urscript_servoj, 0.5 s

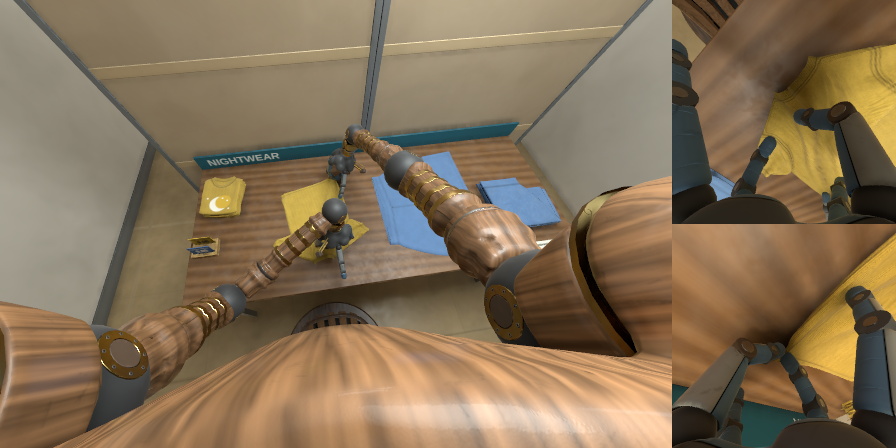R joints 9 56 -68 21 77 -63 -90, 834 -126 30, 0 31 -95, -8 95 31, 0, tips 0 -11 177, 116 0 177, 0 6 174, -116 0 177. L joints 32 19 -88 103 20 -104 -25, 448 -63 74, -1 0 -100, -9 100 0, 43, tips 0 32 178, 144 0 159, 0 -30 177, -140 0 163. Torso joints 546. Base. Camera 99 -12 969, 44 -7 -89, -16 -99 0
servoj([0.1487, 0.9854, -1.1877, 0.3663, 1.3471, -1.1049, -1.5717]) # right
rq_move(255) # right
set_thumb([0.000, -0.011, 0.177]) # right
set_index([0.116, 0.000, 0.177]) # right
set_middle([0.000, 0.006, 0.174]) # right
set_ring([-0.116, 0.000, 0.177]) # right
servoj([0.5645, 0.3325, -1.5310, 1.8032, 0.3412, -1.8069, -0.4320]) # left
rq_move(199) # left
set_thumb([0.000, 0.032, 0.178]) # left
set_index([0.144, 0.000, 0.159]) # left
set_middle([0.000, -0.030, 0.177]) # left
set_ring([-0.140, 0.000, 0.163]) # left
set_torso([0.546])
set_base([0.000, 0.000, 0.0000])

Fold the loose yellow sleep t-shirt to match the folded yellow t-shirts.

servoj([0.1438, 0.9864, -1.1855, 0.3586, 1.3494, -1.1027, -1.5759]) # right
set_thumb([0.000, 0.012, 0.160]) # right
set_index([0.115, 0.000, 0.177]) # right
set_middle([0.000, -0.022, 0.151]) # right
servoj([0.2107, 0.5038, -1.3686, 1.6342, 0.4960, -1.7231, -0.2256]) # left
rq_move(200) # left
set_thumb([0.000, 0.031, 0.177]) # left
set_index([0.145, 0.000, 0.159]) # left
set_middle([0.000, -0.029, 0.177]) # left
set_ring([-0.146, 0.000, 0.157]) # left
